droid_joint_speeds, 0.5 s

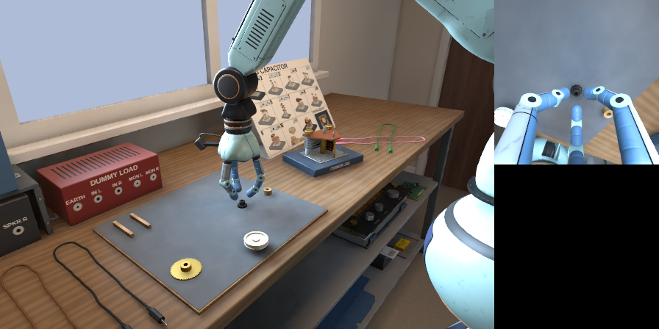R joints -17 37 104 -4 32 107, 457 144 851, 0 0 -100, 6 -100 0, 25, tips 0 -21 147, 18 10 146, -18 10 146. Torso joints 286. Base. Camera -57 641 1234, 64 -65 -40, -72 -69 -3

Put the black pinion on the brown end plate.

[0.00, 0.04, 0.02, -0.01, -0.06, 0.00, 0.82, 0.000, 0.000, 0.000, 0.000, 0.000, 0.000, 0.000, 0.000, 0.000, 0.000, 0.000, 0.000, 0.000]
